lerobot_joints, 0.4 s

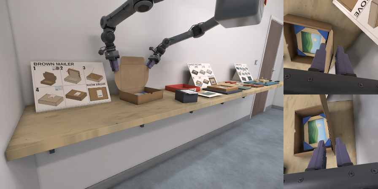R joints 72 23 -97 63 -35 24 -130, 605 -8 1133, 7 73 -68, 100 -9 1, 24. L joints 78 27 -95 33 -74 17 5, 625 330 1120, 0 -24 -97, 100 -3 0, 24. Torso joints 699. Base. Camera -162 943 1179, 64 -73 -23, -75 -66 2
{"right_j1.pos": 72.2, "right_j2.pos": 23.3, "right_j3.pos": -97.1, "right_j4.pos": 63.5, "right_j5.pos": -35.4, "right_j6.pos": 24.3, "right_j7.pos": -130.5, "right_grip.pos": 25, "left_j1.pos": 77.7, "left_j2.pos": 27.2, "left_j3.pos": -94.9, "left_j4.pos": 32.8, "left_j5.pos": -73.6, "left_j6.pos": 16.8, "left_j7.pos": 5.2, "left_grip.pos": 25, "t1.pos": 699.2, "forward.pos": 0.0, "left.pos": 0.0, "turn_left.pos": 0.0}

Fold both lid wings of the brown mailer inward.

{"right_j1.pos": 71.5, "right_j2.pos": 21.6, "right_j3.pos": -97.3, "right_j4.pos": 61.2, "right_j5.pos": -34.9, "right_j6.pos": 25.1, "right_j7.pos": -130.6, "right_grip.pos": 0, "left_j1.pos": 76.2, "left_j2.pos": 24.7, "left_j3.pos": -96.2, "left_j4.pos": 28.9, "left_j5.pos": -71.9, "left_j6.pos": 18.3, "left_j7.pos": 4.3, "left_grip.pos": 0, "t1.pos": 699.3, "forward.pos": 0.1, "left.pos": 0.2, "turn_left.pos": 0.0}
